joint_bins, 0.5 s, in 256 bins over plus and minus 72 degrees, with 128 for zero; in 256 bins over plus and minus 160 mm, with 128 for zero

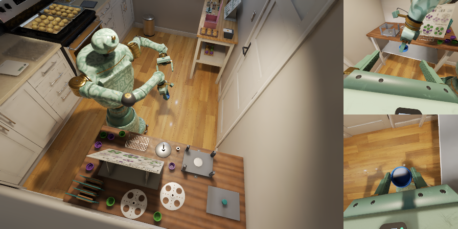R joints 92 -17 -91 75 -143 97 37, 434 199 161, 31 16 -94, 46 -89 0, 53. L joints 123 135 -115 140 140 -56 124, 312 336 259, 66 -66 -34, -75 -61 -27, 110. Torso joints 330. Base. Camera 893 -521 1164, -27 49 -83, 82 57 7

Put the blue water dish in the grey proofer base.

128 128 128 129 128 128 128 101 128 128 128 128 128 128 128 255 128 197 191 107
